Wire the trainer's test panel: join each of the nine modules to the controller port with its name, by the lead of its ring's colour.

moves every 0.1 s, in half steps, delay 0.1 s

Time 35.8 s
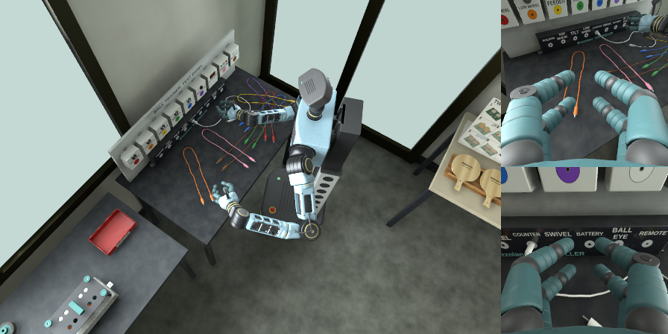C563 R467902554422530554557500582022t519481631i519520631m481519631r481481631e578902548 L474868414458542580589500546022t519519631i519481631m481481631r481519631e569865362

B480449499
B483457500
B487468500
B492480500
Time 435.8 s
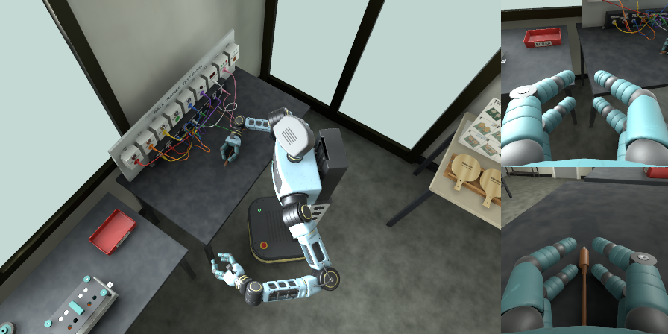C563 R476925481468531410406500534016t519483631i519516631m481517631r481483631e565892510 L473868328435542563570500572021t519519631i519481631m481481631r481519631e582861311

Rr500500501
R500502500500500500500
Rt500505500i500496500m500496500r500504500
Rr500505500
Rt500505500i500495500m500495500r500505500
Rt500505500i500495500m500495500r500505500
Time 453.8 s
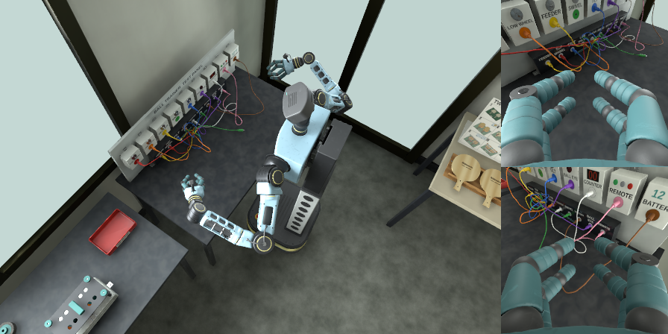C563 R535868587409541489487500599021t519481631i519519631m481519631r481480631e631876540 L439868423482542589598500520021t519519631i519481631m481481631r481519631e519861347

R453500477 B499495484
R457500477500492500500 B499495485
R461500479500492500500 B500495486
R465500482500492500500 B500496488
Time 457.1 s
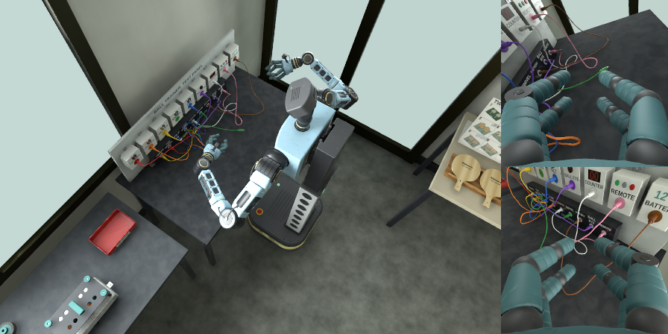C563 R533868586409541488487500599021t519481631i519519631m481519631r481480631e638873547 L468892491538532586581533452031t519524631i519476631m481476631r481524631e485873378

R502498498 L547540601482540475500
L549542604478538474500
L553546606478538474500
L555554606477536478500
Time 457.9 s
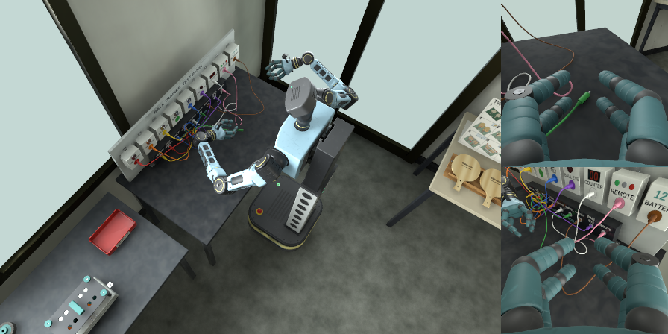C563 R533868586409541488487500599021t519481631i519519631m481519631r481480631e638874547 L484908523576531557559503419031t519524631i519476631m481476631r481524631e477883424

hold
L506510504
L502504498
hold
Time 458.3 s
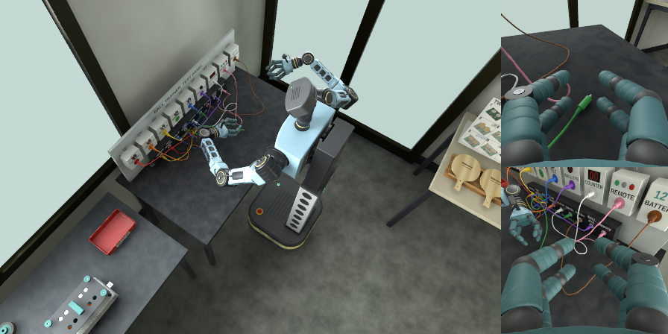C563 R534868586409541488487500599021t519481631i519519631m481519631r481480631e638874547 L488913527579531552555500417031t519524631i519476631m481476631r481524631e479884431

hold
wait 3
L498498496
hold
hold
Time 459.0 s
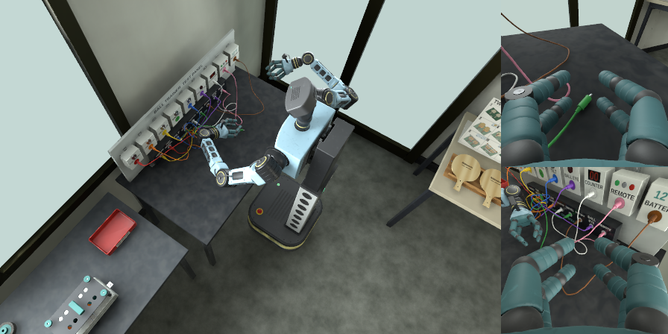C563 R534868586409541488487500599021t519481631i519519631m481519631r481480631e638874547 L488914527579531553555500417031t519524631i519476631m481476631r481524631e479884431

hold
hold
L508512503
L516528507
L523540514
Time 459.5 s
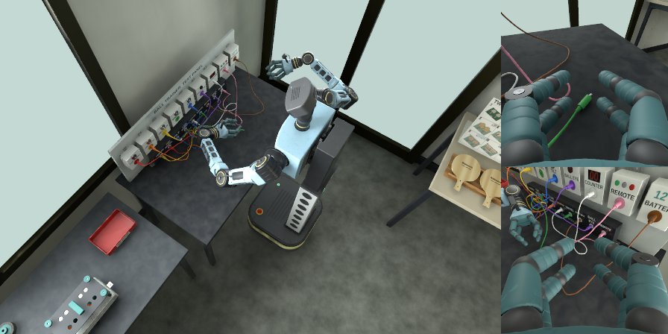C563 R534868586409541488487500599021t519481631i519519631m481519631r481480631e638874547 L488914527579531553555500417031t519524631i519476631m481476631r481524631e479884431

L525546516
L525542514
L521538511
L518532507
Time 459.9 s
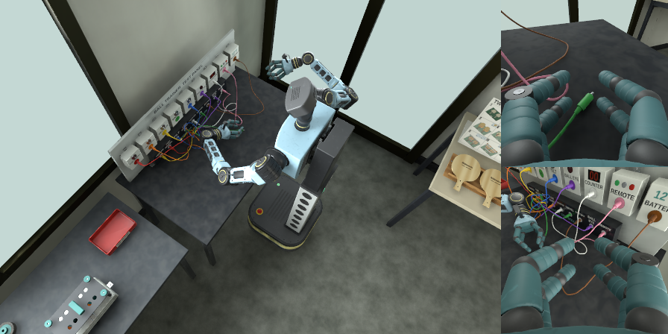C563 R534868586409541488487500599021t519481631i519519631m481519631r481480631e638874547 L491920530579531553555500417031t519524631i519476631m481476631r481524631e482885435

L514526505
hold
L504508500
hold
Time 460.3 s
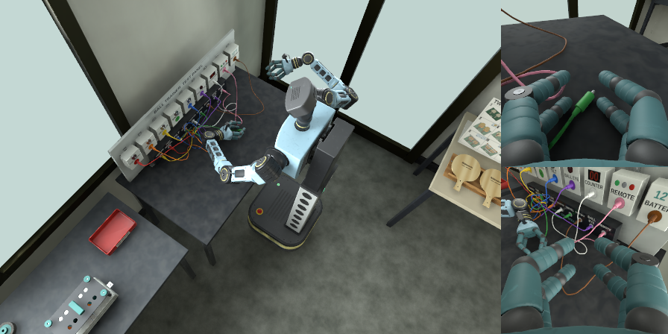C563 R534868586409541488487500599021t519481631i519519631m481519631r481480631e638874547 L493925531579531553555500417031t519524631i519476631m481476631r481524631e484886437

hold
hold
Lt500489500i500511500m500510500r500489500
L502500498t500490497i500515496m500515496r500485496
Lt500476489i500535482m500536482r500464482
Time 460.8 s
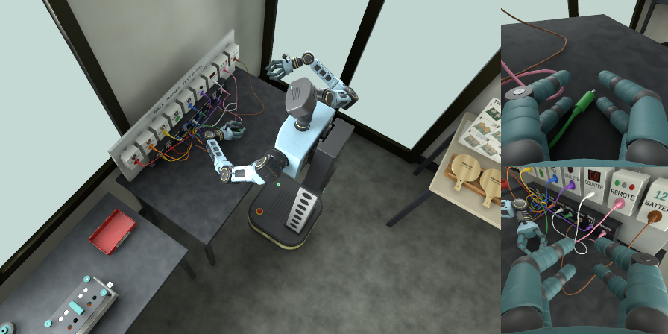C563 R534868586409541488487500599021t519481631i519519631m481519631r481480631e638874547 L493925531579531553555500417028t519522631i519478631m481477631r481523631e484886437

Lt500466478i500547462m500548462r500452462
L500498498t500470479i500540463m500544460r500455460
Lt500479486i500529476m500539469r500460468
Lt500484491i500522484m500534477r500466477
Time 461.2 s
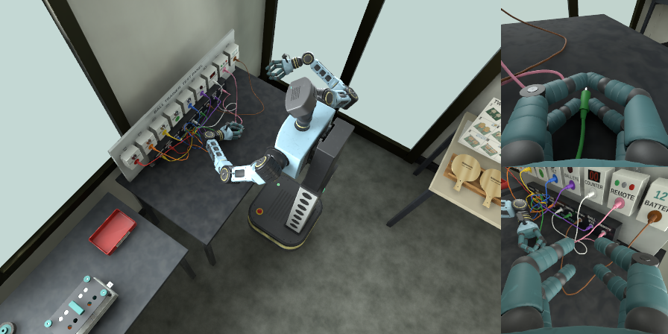C563 R534868586409541488487500599021t519481631i519519631m481519631r481480631e638874547 L494925531579531553555500417000t519507626i519498624m481489628r481511628e484886437

Lt500490495i500515490m500527484r500472484
Lt500496498i500507496m500519491r500480490
Lt500502501i500498500m500511496r500488495
Lt500508503i500489504m500501500r500498499
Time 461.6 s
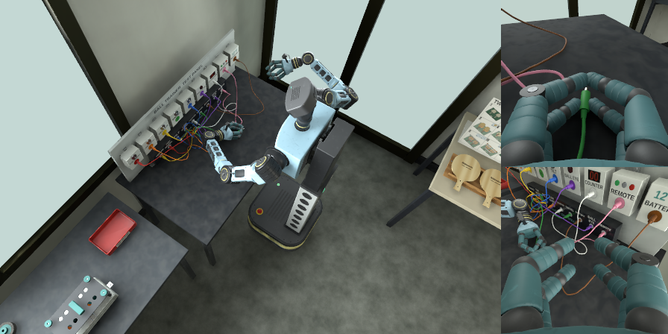C563 R534868586409541488487500599021t519481631i519519631m481519631r481480631e638874547 L494925531579531553555500417000t519508626i519497625m481489628r481512629e484886437

Lt500509504i500487505m500499501r500500501
Lt500504502i500494503m500504499r500495499
Lt500485493i500520489m500526486r500474486
Lt500470480i500539468m500541466r500458466
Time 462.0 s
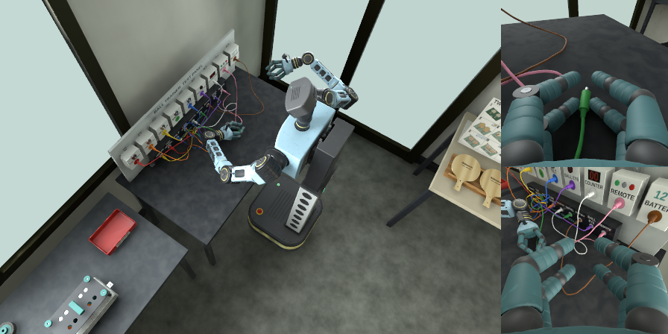C563 R534868586409541488487500599021t519481631i519519631m481519631r481480631e638874547 L493925531579531553555500417013t519516630i519487629m481487630r481513630e484886437

Lt500470478i500539463m500544459r500455458
Lt500479486i500528475m500540466r500459465
Lt500485490i500521483m500535474r500464473
Lt500491495i500514490m500528482r500471482
Lt500496498i500506496m500521489r500478488
Lt500502501i500498500m500513494r500487494
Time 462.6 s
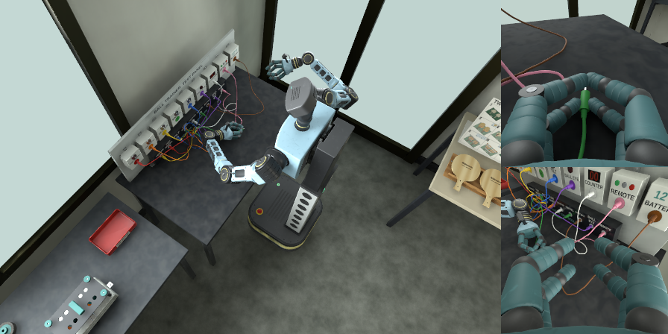C563 R534868586409541488487500599021t519481631i519519631m481519631r481480631e638874547 L494925531579531553555500417000t519508626i519497624m481489629r481512629e484886437

Lt500508504i500489505m500503499r500496499
Lt500511504i500485505m500499500r500501500
Lt500503501i500495502m500506497r500493497
Lt500484491i500521487m500527484r500472483
Lt500469480i500540467m500542465r500457464
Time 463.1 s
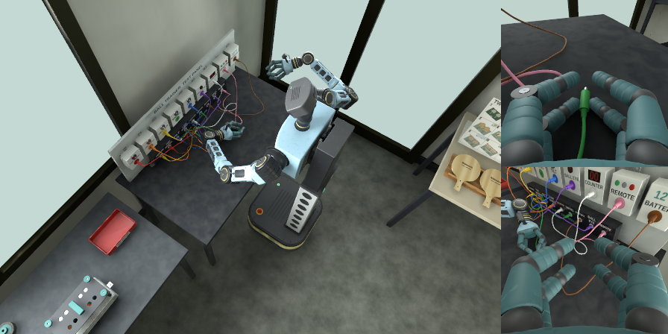C563 R533868586409541488487500599021t519481631i519519631m481519631r481480631e638874547 L493925531579531553555500417014t519517629i519486628m481487629r481513630e484886437

Lt500471480i500538465m500544459r500455458
Lt500478485i500530473m500543461r500457461
Lt500483489i500523481m500538469r500461469
Lt500486491i500520485m500536473r500464473
Lt500496498i500506496m500523487r500477487
L496500496t500510505i500487506m500502499r500497499
L491500491t500517506i500478508m500493502r500507502
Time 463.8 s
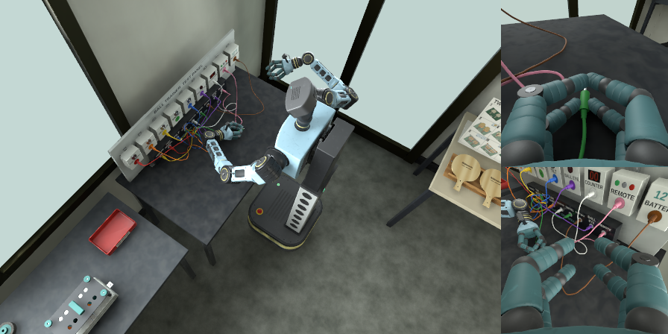C563 R534868586409541488487500599021t519481631i519519631m481519631r481480631e638874547 L494925531579531553555500417000t519508625i519498622m481489629r481511629e484886437

L483500487m500492502r500507502
L479500483t500508503i500487505m500492503r500507502
L481500485t500501501i500496502m500494502r500506501
Lt500498500i500500501r500504501
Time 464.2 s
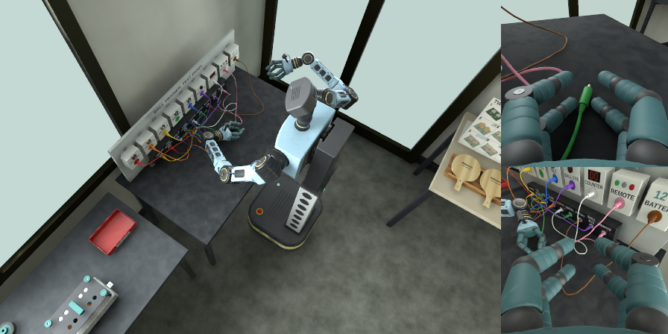C563 R534868586409541488487500599021t519481631i519519631m481519631r481480631e638874547 L492925530579531553555500417029t519524631i519478630m481482631r481517631e483886436

Lt500497500i500502501
Li500502500
Lt500498500i500502500m500499500
Li500502500r500499500
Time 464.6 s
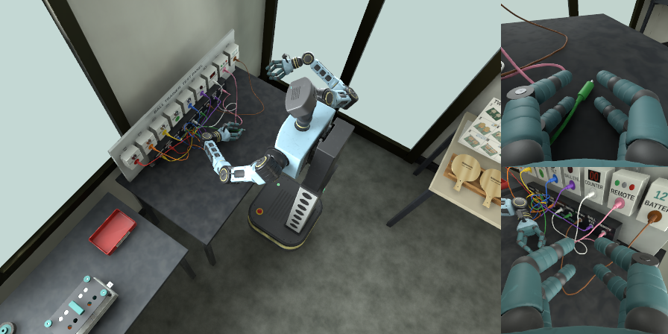C563 R534868586409541488487500599021t519481631i519519631m481519631r481480631e638874547 L490925529579531553555500417025t519521631i519479631m481480632r481521632e483885436

Lt500499500m500500499
Lt500495500i500504500m500506500r500494500
L500502498t500495500i500504500
L502502498t500494500i500504500m500506500r500493499
Lt500494499i500505500m500507499r500492499
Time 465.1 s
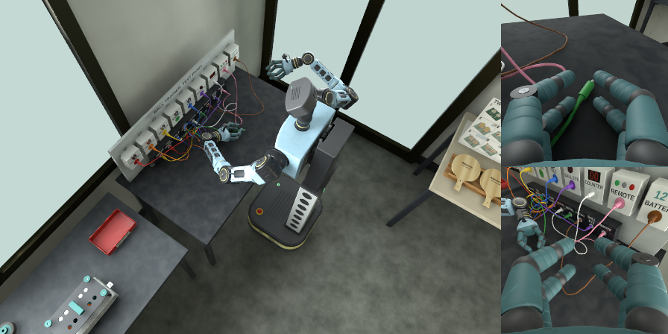C563 R534868586409541488487500599021t519481631i519519631m481519631r481480631e638874547 L490925529579531553555500417018t519517631i519482631m481482632r481518632e483885436

Lt500494500i500505500m500507499r500493499
Lt500494500i500505500m500507499r500494500
Lt500495500i500505500m500507499r500494500
Lt500494500i500505500m500507499r500494500
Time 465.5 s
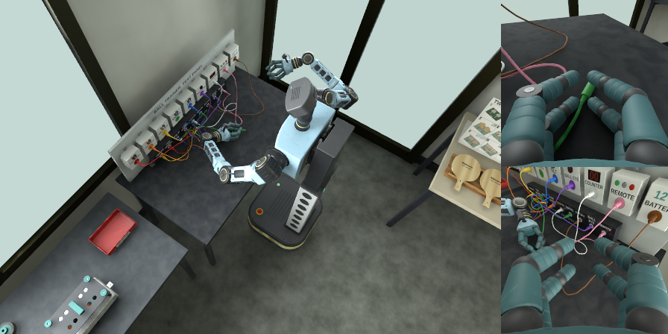C563 R534868586409541488487500599021t519481631i519519631m481519631r481480631e638874547 L490925529579531553555500417006t519510631i519488631m481487632r481511631e483885436

Lt500495500i500505500m500506499r500494499
Lt500495500i500505500m500501499r500498499
Lt500495500i500506500m500501499
Li500507499
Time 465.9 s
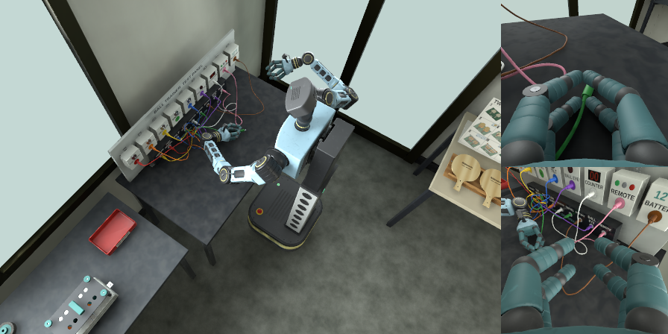C563 R534868586409541488487500599021t519481631i519519631m481519631r481480631e638874547 L490925529579531553555500417000t519504632i519491632m481489631r481509632e483885436

Lt500496499i500508499
Lt500494497i500508496m500505498r500494498
Lt500487494i500517491m500515494r500484493
Lt500480488i500528482m500526486r500473485
Lt500475483i500536474m500533478r500466477
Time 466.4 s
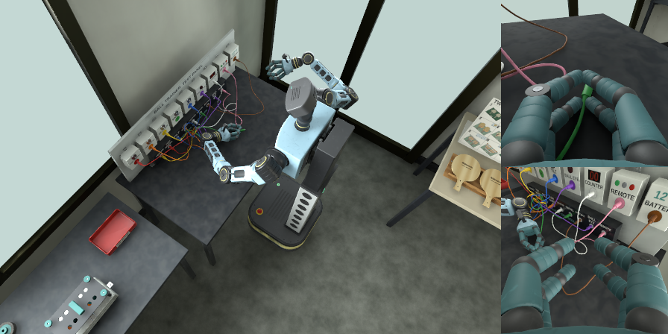C563 R534868586409541488487500599021t519481631i519519631m481519631r481480631e638874547 L490925529579531553555500417000t519503632i519492633m481491631r481509631e483885436

hold
Lt500476484
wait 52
L500500498500500500500
hold
hold
hold
hold
hold
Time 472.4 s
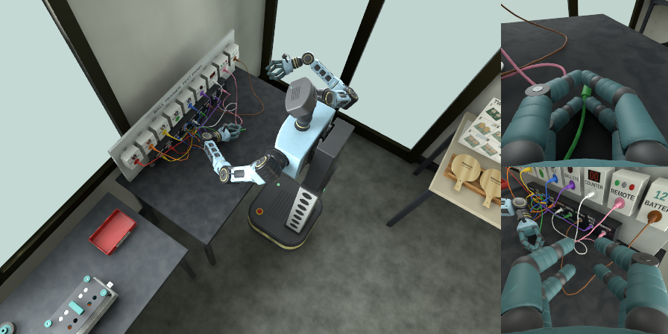C563 R534868586409541488487500599021t519481631i519519631m481519631r481480631e638874547 L490925529579531552555499417000t519502631i519492632m481492631r481508631e483885436

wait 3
Lt500483489i500529481m500525484r500473483
Lt500499496i500511493m500510495r500490494
Lt500510499i500496498m500496500r500504499
Lt500511500i500493499m500494500r500506500
Lm500493501r500507500
Li500495501m500494501
